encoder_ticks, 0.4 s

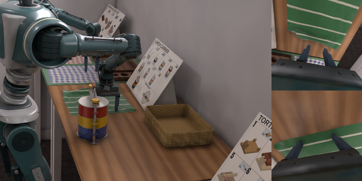R joints 88 6 -123 91 -94 57 9, 392 8 863, 0 1 -100, -98 20 0, 100. L joints 86 57 -99 110 84 -80 -47, 425 254 978, 0 1 -100, -98 19 0, 44. Torso joints 482. Base. Camera -432 -1652 1668, 48 80 -35, 87 -48 8
3047,2115,652,3088,983,2694,2146,100,3029,2697,925,3299,3002,1138,1508,44,482,0,0,2048

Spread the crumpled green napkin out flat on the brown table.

3056,2162,631,3141,953,2679,2161,100,3024,2668,930,3312,2997,1133,1552,44,482,0,0,2048
